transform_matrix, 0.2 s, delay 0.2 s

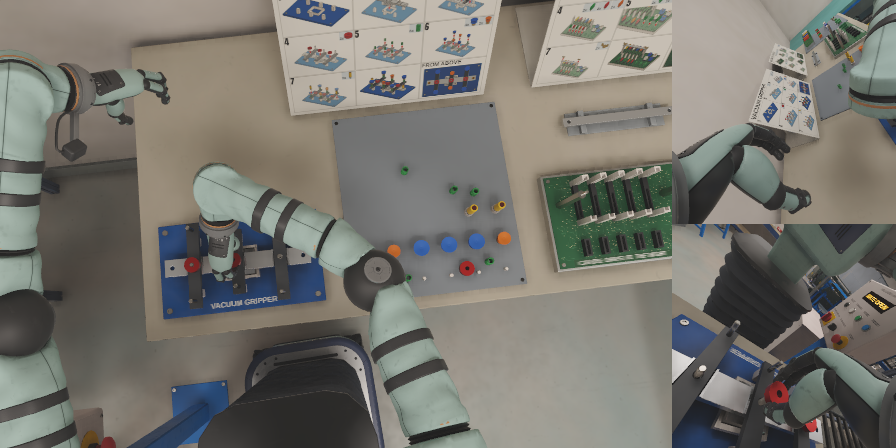R 433 58 83, 0 0 -100, -93 38 0, 22, tips 13 21 104, 21 55 105, 6 56 105. L 662 124 296, 0 0 -100, -49 87 0, 50, tips 13 -8 105, 20 -71 106, 5 -71 106. Base. Camera 308 -125 1042, 17 -2 -99, -15 -99 0
right matrix: -0.376 -0.927 -0.004 0.433 -0.927 0.376 0.001 0.058 0.000 0.004 -1.000 0.083; gripper: 0.022; thumb: 0.013 0.021 0.104; index: 0.021 0.055 0.105; middle: 0.006 0.056 0.105
left matrix: -0.872 -0.489 0.003 0.662 -0.489 0.872 0.000 0.124 -0.002 -0.002 -1.000 0.296; gripper: 0.050; thumb: 0.013 -0.008 0.105; index: 0.020 -0.071 0.106; middle: 0.005 -0.071 0.106
base: 0.000 0.000 0.000

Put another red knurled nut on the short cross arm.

right matrix: -0.376 -0.927 -0.004 0.434 -0.927 0.376 0.001 0.057 0.001 0.004 -1.000 0.078; gripper: 0.007; thumb: 0.015 0.036 0.100; index: 0.019 0.047 0.103; middle: 0.006 0.049 0.103
left matrix: -0.872 -0.489 0.003 0.662 -0.489 0.872 0.001 0.124 -0.003 -0.001 -1.000 0.296; index: 0.020 -0.071 0.105
